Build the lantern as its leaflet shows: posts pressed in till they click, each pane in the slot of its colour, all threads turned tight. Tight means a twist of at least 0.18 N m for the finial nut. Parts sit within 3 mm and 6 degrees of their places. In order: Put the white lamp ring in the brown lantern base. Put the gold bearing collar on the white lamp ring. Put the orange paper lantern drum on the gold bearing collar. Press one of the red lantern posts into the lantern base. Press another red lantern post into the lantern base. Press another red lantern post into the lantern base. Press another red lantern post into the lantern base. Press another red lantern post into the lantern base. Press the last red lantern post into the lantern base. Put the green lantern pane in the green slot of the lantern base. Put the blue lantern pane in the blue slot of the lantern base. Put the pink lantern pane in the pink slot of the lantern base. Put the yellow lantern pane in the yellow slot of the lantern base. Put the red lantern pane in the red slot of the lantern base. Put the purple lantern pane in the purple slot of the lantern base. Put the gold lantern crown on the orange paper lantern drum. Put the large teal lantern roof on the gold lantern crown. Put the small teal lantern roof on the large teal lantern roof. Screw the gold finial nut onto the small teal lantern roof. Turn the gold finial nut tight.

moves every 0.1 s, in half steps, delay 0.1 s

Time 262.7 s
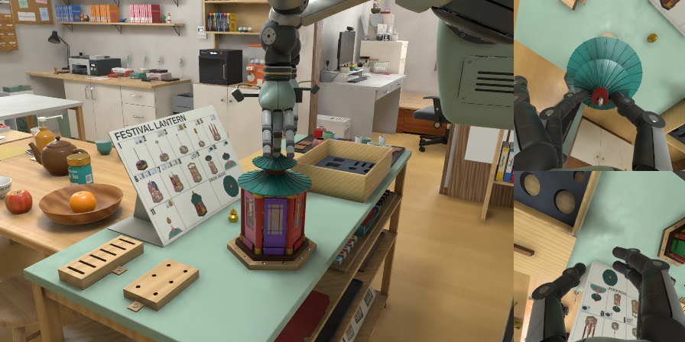C519 R520569555500600500501500400040t500470645i523528646m500528647r477599632e588466558 L511561472501600492499508600034t500527644i523400631m500475647r477400631e493457413

hold
Lr500499500
hold
L501496496
L500492497
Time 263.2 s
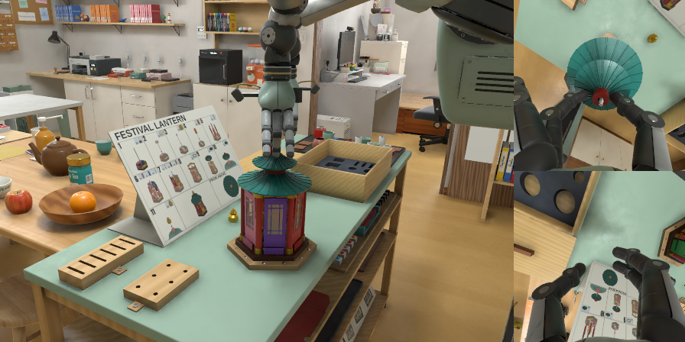C519 R520569555500600500501500400040t500470645i523528646m500528647r477599632e588466558 L511561472501600492499508600033t500526644i523397629m500476647r477397628e493456413

L501484499
L501476499
L500464494
L499452487e507466484
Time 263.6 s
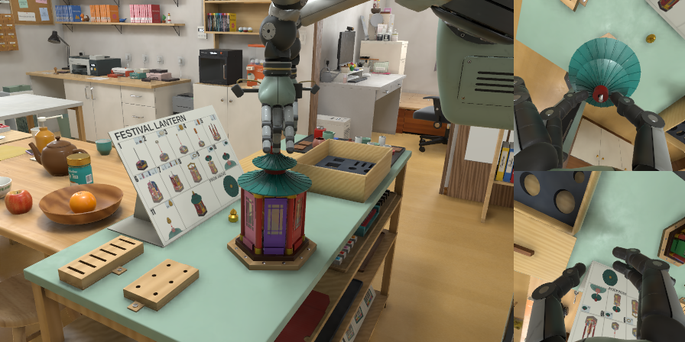C519 R520569555500600500501500400040t500470645i523528646m500528647r477599632e588466558 L511558472501600492499508600033t500526644i523397629m500476647r477397629e493455412

L490452467
L481464442
L473486419503500500500
L462510405506500500500
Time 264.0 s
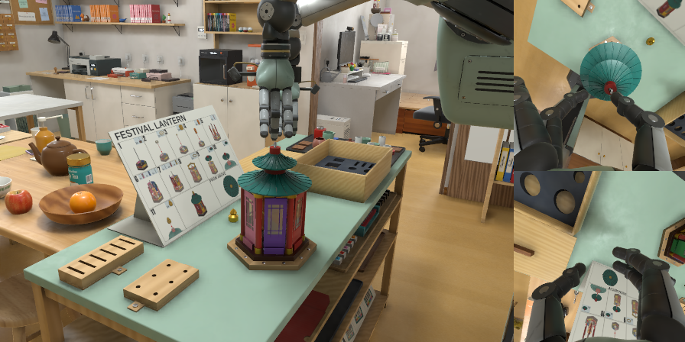C519 R520569555500600499501499400040t500470645i523528646m500528647r477599632e588466558 L509549466501600492499508600033t500526644i523397629m500476647r477397629e493448404

L456528397508500500500
L453536391508500500500
L453536388506500500500e480524387
L452536387504500501500e491524387
